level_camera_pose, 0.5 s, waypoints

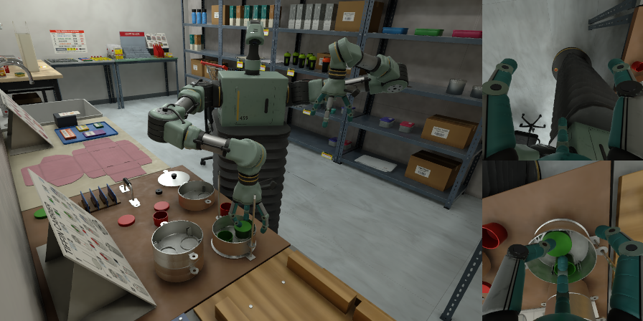R 37 572 740, 0 100 0, -7 0 -100, 54, tips 0 -21 147, 55 32 147, -18 11 147. L 348 313 1049, 0 100 0, -44 0 -90, 142, tips 0 82 147, 71 -41 147, -71 -41 147. Base. Camera 1499, 2 43 90, 100 -4 0
R509643435500600500493500400054t500500500i500500500m500500500 L587578512500600500456500410142t500500500i500500500m500500500 B500500500

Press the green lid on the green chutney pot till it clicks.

R509649435500600500493500400054t500501499i499500500 L587578513
